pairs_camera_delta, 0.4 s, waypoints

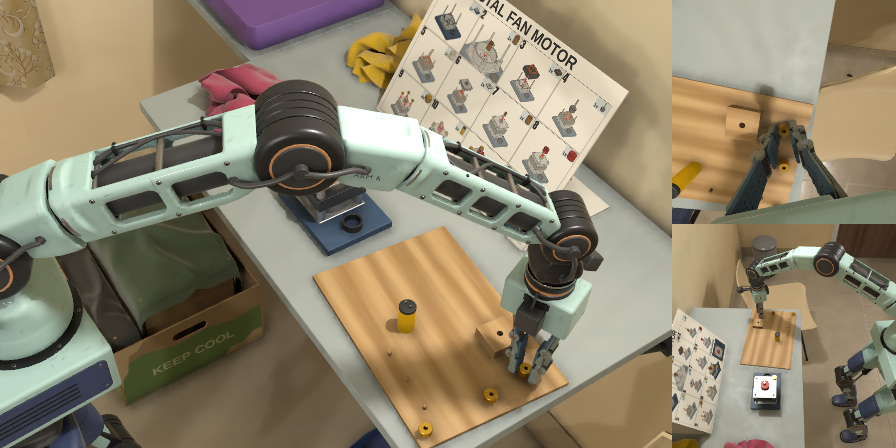R 268 196 1270, 0 69 73, 80 43 -41, 18. Base. Camera 1092, 0 -69 -73

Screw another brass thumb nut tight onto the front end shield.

position x=-1 y=-9 z=-7 rotation rx=+0.0 ry=-0.3 rz=-0.4 grip=-18 | base forward=+0 left=+0 turn_left=+0.0
